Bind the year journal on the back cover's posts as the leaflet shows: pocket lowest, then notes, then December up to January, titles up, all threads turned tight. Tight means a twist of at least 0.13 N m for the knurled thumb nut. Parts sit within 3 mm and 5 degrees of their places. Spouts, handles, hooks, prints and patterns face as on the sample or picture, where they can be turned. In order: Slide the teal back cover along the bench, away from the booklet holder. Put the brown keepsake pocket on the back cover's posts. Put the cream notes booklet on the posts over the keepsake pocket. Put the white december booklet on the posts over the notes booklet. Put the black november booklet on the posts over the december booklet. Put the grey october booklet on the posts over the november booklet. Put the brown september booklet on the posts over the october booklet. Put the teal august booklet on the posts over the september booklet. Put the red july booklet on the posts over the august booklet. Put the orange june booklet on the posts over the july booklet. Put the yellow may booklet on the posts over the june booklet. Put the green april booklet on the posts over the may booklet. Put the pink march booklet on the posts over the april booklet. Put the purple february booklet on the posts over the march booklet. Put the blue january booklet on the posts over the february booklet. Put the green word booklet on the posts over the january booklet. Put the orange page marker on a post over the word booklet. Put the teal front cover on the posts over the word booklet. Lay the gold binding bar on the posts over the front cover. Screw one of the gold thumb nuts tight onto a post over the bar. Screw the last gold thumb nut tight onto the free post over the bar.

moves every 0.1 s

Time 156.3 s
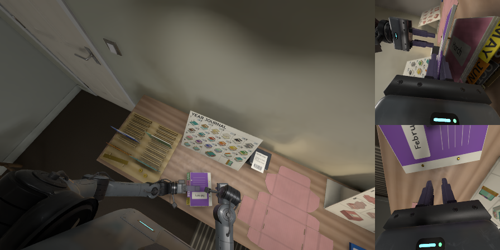C568 R545725234496600500501500600024e527646150 L518727238600510498490600500008e409649243 E529568

L501512500501501511500
L500507500501500508500
L500502500
hold
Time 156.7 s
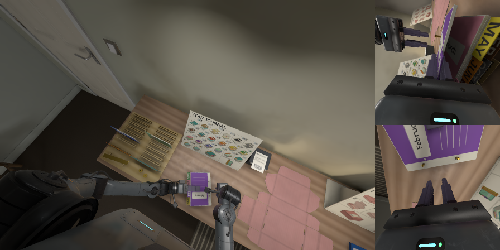C568 R545725234496600500501500600024e527646150 L519729238598519498481598501008e408649244 E529568

hold
L500500500500500500512
hold
hold
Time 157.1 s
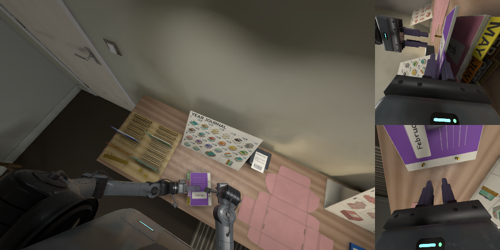C568 R545725234496600500501500600024e527646150 L519729238598519498481598501020e408649244 E529568

hold
L499500500
L495500500
L489500500
